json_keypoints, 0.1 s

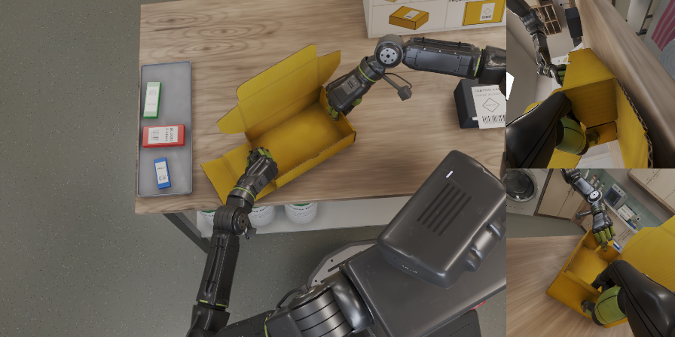R 464 -93 915, -1 18 -98, -2 98 18, 0, tips 16 35 124, 16 54 125, 7 46 63, -10 43 56, -22 42 51. L 483 141 910, 87 -19 -45, 14 98 -13, 0, tips 14 -35 124, 18 -49 125, 6 -45 65, -10 -42 58, -21 -41 53. Base. Camera 9 262 2179, 33 -7 -94, -47 -88 -10
{"right": {"points": [464.7, -114.2, 1032.8, 463.9, -103.0, 912.9, 463.4, -83.1, 916.5], "thumb": [15.6, 34.6, 123.5], "index": [16.4, 54.1, 124.5], "middle": [6.7, 45.6, 63.1], "ring": [-10.0, 43.2, 56.5], "little": [-21.9, 42.0, 51.1]}, "left": {"points": [378.3, 163.2, 964.3, 484.4, 150.7, 908.8, 481.6, 131.1, 911.4], "thumb": [14.0, -35.0, 124.4], "index": [17.8, -48.7, 124.8], "middle": [6.2, -44.5, 64.9], "ring": [-9.7, -42.1, 58.4], "little": [-21.3, -40.7, 52.9]}, "base": [0.0, 0.0, 0.000]}

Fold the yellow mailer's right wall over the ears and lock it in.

{"right": {"points": [465.2, -125.8, 1030.6, 463.9, -103.2, 912.3, 463.4, -83.7, 917.8], "thumb": [20.4, 69.3, 105.8], "index": [24.4, 20.0, 102.8], "middle": [6.7, 44.6, 63.7], "ring": [-10.0, 43.6, 56.1], "little": [-21.5, 42.1, 51.1]}, "left": {"points": [377.9, 163.2, 963.7, 484.2, 150.5, 908.8, 481.3, 130.8, 911.4], "thumb": [13.7, -44.3, 121.5], "index": [18.1, -46.9, 123.8], "little": [-21.0, -40.7, 53.0]}}
